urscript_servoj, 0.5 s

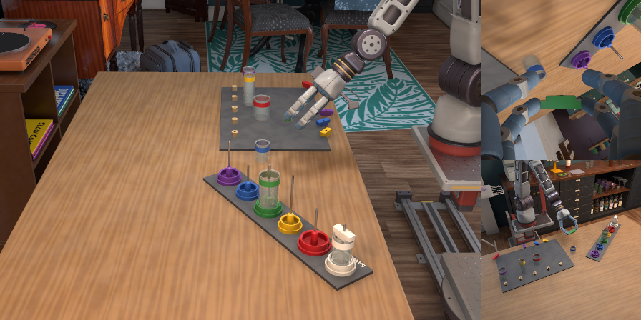R joints -24 7 136 29 -9 -78, 795 198 130, 68 22 -70, 16 89 43, 46, tips 19 -31 146, 18 31 147, -18 31 148, -18 -32 148. Torso joints 344. Base. Camera 943 1577 772, -1 -88 -48, -100 0 1
servoj([-0.4197, 0.1220, 2.3665, 0.5127, -0.1567, -1.3528])
rq_move(161)
set_thumb([0.019, -0.031, 0.146])
set_index([0.018, 0.031, 0.147])
set_middle([-0.018, 0.031, 0.148])
set_ring([-0.018, -0.032, 0.148])
set_torso([0.344])
set_base([0.000, 0.000, 0.0000])

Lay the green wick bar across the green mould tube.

servoj([-0.5134, 0.1904, 2.2963, 0.3667, -0.2377, -1.4590])
rq_move(162)
set_middle([-0.018, 0.020, 0.146])
set_ring([-0.018, -0.021, 0.147])
